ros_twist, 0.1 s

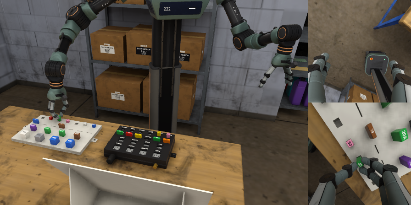R 286 -659 30, 6 -10 -99, 57 -82 12, 3, tips 0 -12 145, 12 11 147, -12 6 146. L 511 352 204, 0 0 -100, 0 -100 0, 126, tips 0 75 145, 12 -74 147, -12 -74 147. Base. Camera 1396 -466 678, -85 22 -48, 24 97 1

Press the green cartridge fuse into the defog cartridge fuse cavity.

right_twist: {linear: {x: 0.005, y: 0.000, z: 0.013}, angular: {x: 0.00, y: 0.00, z: 0.00}}
right_gripper: {position: 0.000}
right_thumb: {thumb_x: 0.000, thumb_y: 0.017, thumb_z: -0.005}
right_index: {index_x: 0.000, index_y: -0.014, index_z: -0.010}
right_middle: {middle_x: 0.000, middle_y: -0.015, middle_z: -0.005}
left_twist: {linear: {x: 0.000, y: 0.000, z: 0.000}, angular: {x: 0.00, y: 0.00, z: 0.00}}
left_gripper: {position: 0.126}
left_thumb: {thumb_x: 0.000, thumb_y: 0.000, thumb_z: 0.000}
left_index: {index_x: 0.000, index_y: 0.000, index_z: 0.000}
left_middle: {middle_x: 0.000, middle_y: 0.000, middle_z: 0.000}
cmd_vel: {linear: {x: 0.000, y: 0.000}, angular: {z: 0.00}}
